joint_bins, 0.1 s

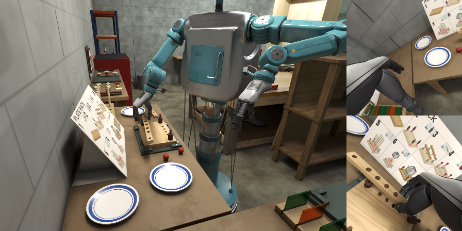R joints 37 19 -57 98 12 -99 82, 446 -108 114, -15 8 -99, 87 -47 -17, 19, tips 15 28 124, 24 63 126, 6 61 125. L joints 56 88 -72 128 47 -51 55, 401 370 243, 0 0 -100, -100 0 0, 96, tips 15 12 123, 21 -106 124, 4 -106 125. Torso joints 425. Base. Camera 1000 613 516, -67 -63 -39, -69 72 1

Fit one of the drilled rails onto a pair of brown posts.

127 135 131 137 132 127 127 11 128 128 128 128 128 128 128 128 128 128 128 128 128 129 128 128 255 128 128 128 128 128 128 128 128 128 127 128 128 128
